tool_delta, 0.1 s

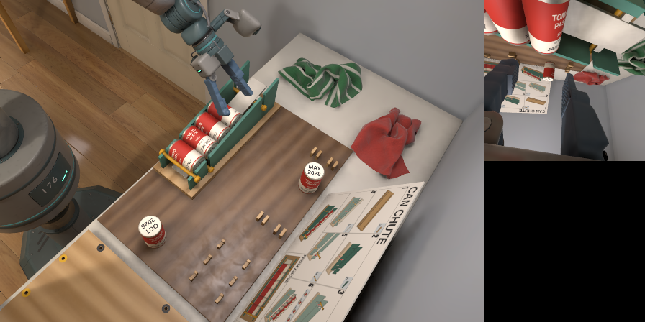R 43 698 622, 63 70 -33, 59 -16 79, 72. Base. Camera 885, 4 86 51, 100 -5 0

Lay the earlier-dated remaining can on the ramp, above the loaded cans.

R472494556501502492500 B500500500
